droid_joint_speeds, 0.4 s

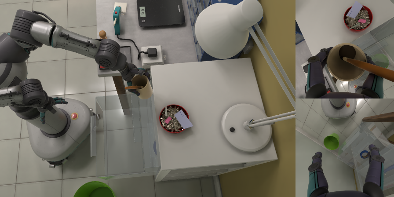R joints 145 -8 55 91 -27 -64 -26, 271 51 902, 0 0 -100, 0 100 0, 83, tips 0 -50 96, 8 49 97, -8 49 97. L joints 146 -6 -29 79 27 -38 66, 466 303 978, 55 21 -81, 18 -97 -14, 50, tips 0 36 96, 8 -24 97, -8 -27 97. Torso joints 187. Camera 693 58 1721, -23 27 -93, 77 64 0

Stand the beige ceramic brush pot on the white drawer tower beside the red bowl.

[0.00, 0.00, 0.00, 0.00, 0.00, 0.00, 0.00, 0.00, 0.000, 0.000, 0.000, 0.000, 0.000, 0.000, 0.000, 0.000, 0.000, -0.72, 0.58, -0.11, -1.34, -0.09, -0.46, 0.04, 0.58, 0.000, 0.000, 0.000, 0.000, 0.000, 0.000, 0.000, 0.000, 0.000, 0.000]
